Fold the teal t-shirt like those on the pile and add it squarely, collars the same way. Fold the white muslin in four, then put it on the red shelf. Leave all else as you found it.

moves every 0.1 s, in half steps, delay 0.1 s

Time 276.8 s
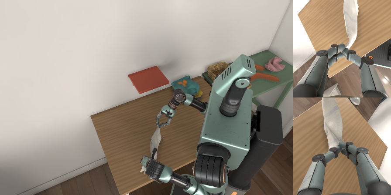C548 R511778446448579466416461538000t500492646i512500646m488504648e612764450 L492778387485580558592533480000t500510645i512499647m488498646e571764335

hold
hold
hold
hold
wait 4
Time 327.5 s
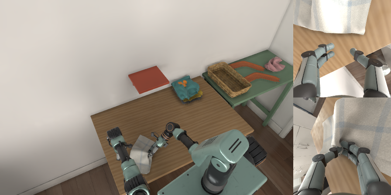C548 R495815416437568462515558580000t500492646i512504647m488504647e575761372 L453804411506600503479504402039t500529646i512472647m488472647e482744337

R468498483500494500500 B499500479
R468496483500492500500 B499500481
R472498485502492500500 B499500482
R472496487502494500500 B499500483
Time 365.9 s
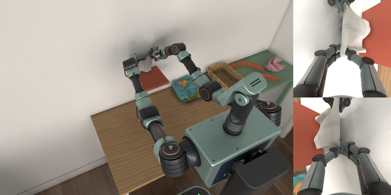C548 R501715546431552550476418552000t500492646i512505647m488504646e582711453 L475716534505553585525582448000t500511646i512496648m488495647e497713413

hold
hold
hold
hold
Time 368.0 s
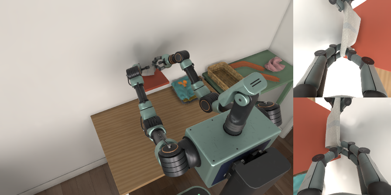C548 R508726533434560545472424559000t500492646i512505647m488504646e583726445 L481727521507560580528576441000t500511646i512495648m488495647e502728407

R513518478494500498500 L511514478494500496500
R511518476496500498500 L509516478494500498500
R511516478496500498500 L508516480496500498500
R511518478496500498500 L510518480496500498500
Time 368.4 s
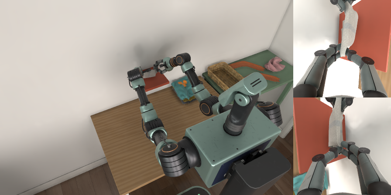C548 R510730529435563543471427562000t500492646i512505647m488504646e584730443 L483731517508563577529573438000t500511646i512496648m488495647e503731406

R513520478494500498500 L510518480496500498500
R510518480496500498500 L508516480496500498500
R510518480496500498500 L508518480496502498500
R511518478496500498500 L508518480496502498500
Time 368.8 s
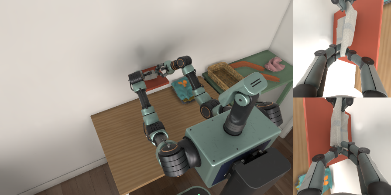C548 R512735525436565541470430565000t500492646i512505647m488504646e584734440 L485736513509565576531570436000t500511646i512496648m488495647e505734403

R511520478496500498500 L508518480494500498500
R510518480496500498500 L508516482
R510520480496500498500 L510518482496500498500
R510518482496500498500 L508516482496500498500
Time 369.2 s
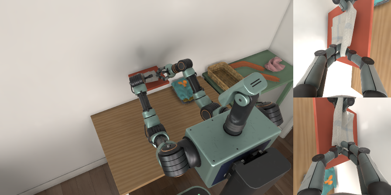C548 R514739521437567539469432567000t500492646i512505647m488504646e585738436 L487740510510567573531568434000t500511646i512496648m488495647e507737401

R508518484 L506512484
R506512488498498498500 L506510488498500500500
R506508490 L506508490
R506504494498500500500
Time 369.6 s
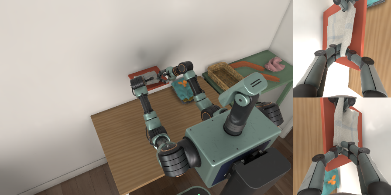C548 R516743518438569537468434568000t500492646i512505647m488504646e585740434 L488743507511568572532566432000t500511646i512496648m488495647e508740399

hold
hold
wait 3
R500498500t500511495i500493496m500494497 L500498498t500490495i500508495m500508496
Rt500497498i500506499m500507500 Lt500502498i500494498m500494498
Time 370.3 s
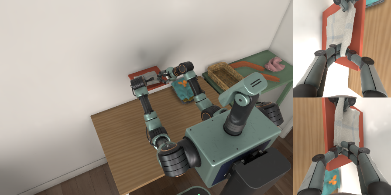C548 R516744518438569537468435569000t500492646i512505647m488504646e586741434 L488744507511569572532566432000t500511646i512496648m488495647e509740399

Rt500483499i500519499m500520500 Lt500514499i500481499m500481499
Rt500479500i500522500m500523501 Lt500518501i500478500m500478500
Rt500481500i500520500m500520500 Lt500516501i500480501m500481501
R502496496t500491500i500511500m500510500 Li500489500
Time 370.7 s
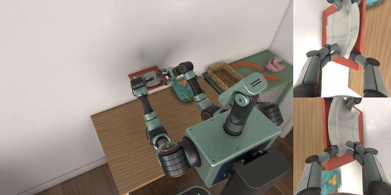C548 R516744518438569537468435568028t500476646i512521647m488521647e586740434 L488744507511569572532566432028t500524645i512479647m488479646e508740399

R506496494i500504500 L500496492t500503500i500496500m500496500
R512496490 L498496484
R520494487 L499496474
R526492483 L499494468
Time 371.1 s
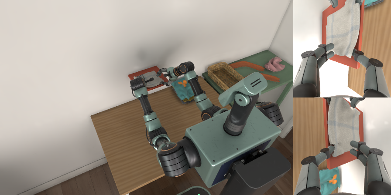C548 R518743517438569537468435569039t500471645i512528647m488528646e586741433 L488743505511569572532566432039t500529645i512472647m488472647e508741398

R529490479 L499490466
R531488477 L499486462
R531484477 L499482462
R531480477 L499480462
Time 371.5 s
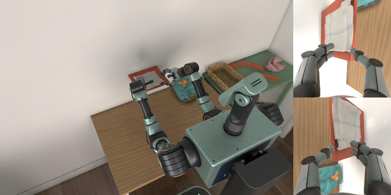C548 R524742513438569537468434568039t500471645i512528647m488528646e589745431 L487741498511568572532566432040t500529645i512472647m488472647e508745395

R524478481 L501478468
R520480485 L503480476
L502488486
R504496496
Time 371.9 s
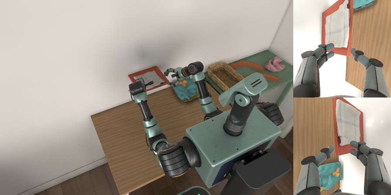C548 R528737509438569537468434568039t500471645i512528647m488528646e590746430 L487737492511568572532566432040t500529645i512472647m488472647e508746393

L500498498
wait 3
R502496498
hold
R502496498
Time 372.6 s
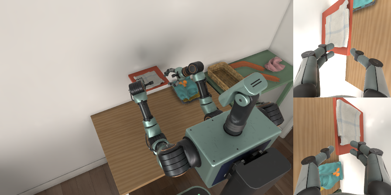C548 R529737509438569537468435569039t500471645i512528647m488528646e591746430 L487737492511569572532566432040t500529645i512472647m488472647e508746393

hold
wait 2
R508498494504498502500t500491500i500508500m500509500 L500498490502502500500t500508500i500492500m500492500
R516498488508494504500t500483500i500517500m500517500 L499498480506506502500t500517500i500483500m500483500
R526500483512490506500t500476500i500524500m500524500 L495498470512508504500t500524500i500476500m500476500
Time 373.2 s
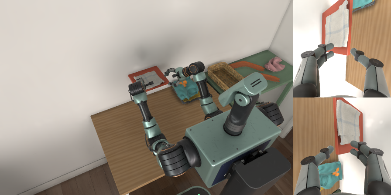C548 R530737509437568538468433567046t500468645i512531647m488531647e591747430 L487737491511568573531567433046t500532646i512469647m488469647e508747392

R533500479516488508500t500474500i500528500m500528500 L493498464516510506500t500527500i500472500m500472500
R538500481518486510500t500472500i500528499m500524500 L493500460520514508500t500529500i500472500m500472500
R538500483520484510500t500478500i500521500m500523500 L491500460520516508500t500522500i500479500m500479500
R538502489520482510500i500515499m500516499 L487500462522514509500t500513500i500485499m500485499
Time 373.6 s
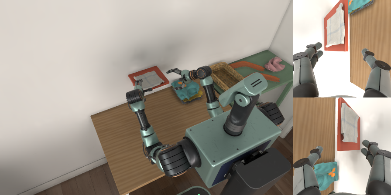C548 R536737505429559539467424555109t500436646i512563647m488561647e600753427 L485737483515559579521576439111t500565646i512437648m488437648e504753384

R534502495520484510500 L487500466522514509500t500507499i500492499
R532504499520484510500t500496500 L487504470520516508500
R532506501520482510500i500501500m500501500 L485508470520516508500
R532510503520482512500t500498500 L485512472522514509500
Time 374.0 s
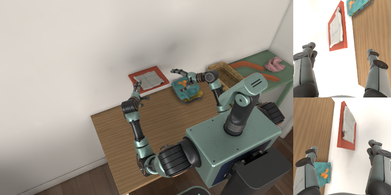C548 R543738504420548537467414539126t500426646i512574646m488574646e617758426 L482738477520548585510586449126t500575646i512426647m488426647e496758370

R532516503520484512500 L485514472522514509500
R530518503520484512500 L485516476522514509500
R530522505522484511500 L483520476522516509500
R528520507520486510500 L483520480520514507500
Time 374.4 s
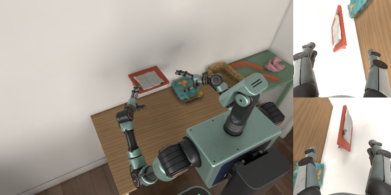C548 R550741505412535533471407522126t500425646i512574647m488574646e634759425 L479741471527535590499593463126t500576645i512426646m488426647e487759355

R524518509516486510500 L484520484518512506500
R518516506512490508500 L488516488514508506500
R512510504510494504500 L492510492510506504500
R508504500506496502500 L496504494
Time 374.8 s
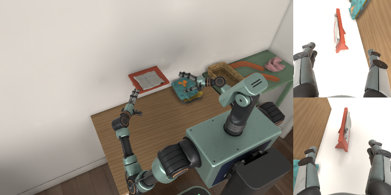C548 R554745507408526529476403509126t500425646i512574647m488574646e643758425 L476745468533526591492596475126t500576645i512426646m488426647e483758346

hold
hold
R500498498
hold
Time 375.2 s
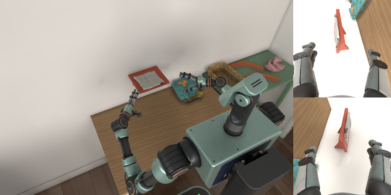C548 R555745507407525528476403507126t500425646i512574647m488574646e644757425 L476746468534525591492597476126t500576645i512426646m488426647e482758345

hold
hold
hold
hold
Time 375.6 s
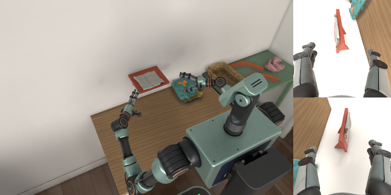C548 R554746507407525528476403507126t500425646i512574647m488574646e644758425 L476746468533525591492597476126t500576645i512426646m488426647e482758345

hold
hold
hold
hold
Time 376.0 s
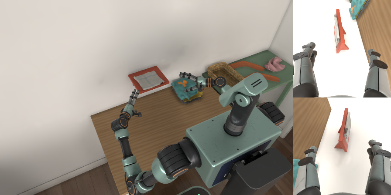C548 R554746507407525528476403507126t500425646i512574647m488574646e644758425 L476746468533525591492597476126t500576645i512426646m488426647e482758345

done
